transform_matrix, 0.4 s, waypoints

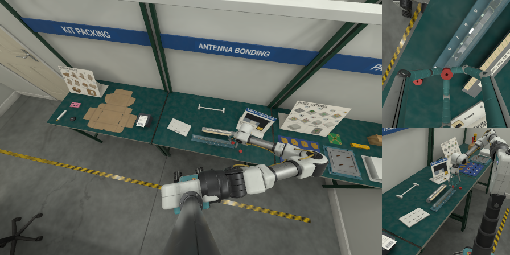R 324 -440 60, 0 0 -100, 96 -27 0, 20, tips 0 -16 198, 15 9 199, -14 9 199. Base. Camera 36 -23 1159, 41 -6 -91, -16 -99 -1
matrix: 0.273 0.962 0.001 0.324 0.962 -0.273 0.003 -0.440 0.003 0.000 -1.000 0.060; gripper: 0.020; thumb: 0.000 -0.016 0.198; index: 0.015 0.009 0.199; middle: -0.014 0.009 0.199
base: 0.000 0.000 0.000

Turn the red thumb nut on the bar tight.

matrix: 0.975 0.222 0.008 0.325 0.222 -0.975 -0.001 -0.439 0.007 0.003 -1.000 0.062; gripper: 0.027; thumb: 0.000 0.011 0.187; index: -0.022 -0.012 0.180; middle: 0.022 -0.010 0.180
